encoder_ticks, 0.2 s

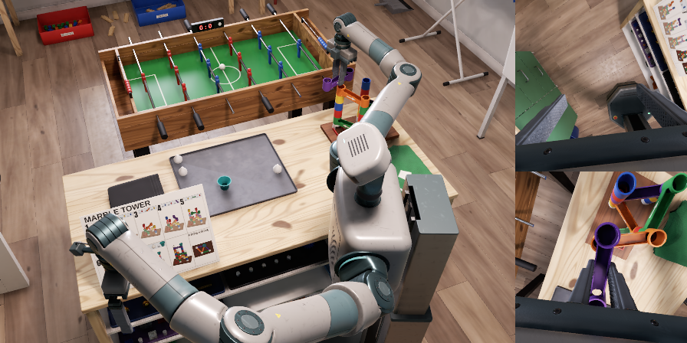R joints 85 126 -77 75 -89 100 92, 35 -882 299, 1 1 -100, -61 80 0, 24. L joints 130 36 -113 81 121 -97 41, 628 272 501, 0 0 -100, 0 -100 0, 128. Torso joints 739. Base. Camera 295 916 1610, 3 -70 -72, -100 -3 -2
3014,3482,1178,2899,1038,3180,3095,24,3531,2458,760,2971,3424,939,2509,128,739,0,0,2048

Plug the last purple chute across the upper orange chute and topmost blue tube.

2993,3465,1186,2730,1015,3178,3090,0,3531,2457,760,2968,3425,938,2508,128,737,0,0,2048
